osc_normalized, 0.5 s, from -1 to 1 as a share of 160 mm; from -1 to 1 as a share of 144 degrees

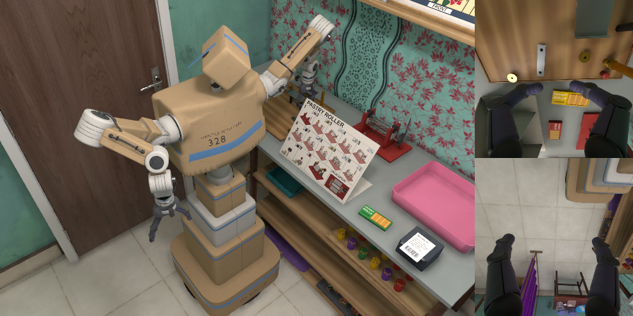R 273 -383 229, 0 0 -100, 0 100 0, 126, tips 0 -74 146, 0 74 147. L -64 590 110, 1 0 -100, 0 100 0, 40, tips 0 32 133, 0 -24 131. Base. Camera 1074 -678 1345, -58 42 -69, 60 80 -2

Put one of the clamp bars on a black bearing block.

[0.003, -0.001, -0.001, 0.000, 0.000, 0.000, -1.00, 0.000, 0.000, 0.000, 0.000, 0.000, 0.000, -0.057, -0.186, -0.232, 0.001, -0.001, -0.057, 0.50, 0.000, -0.035, -0.003, 0.000, 0.003, -0.007, 0.000, 0.000, 0.000]
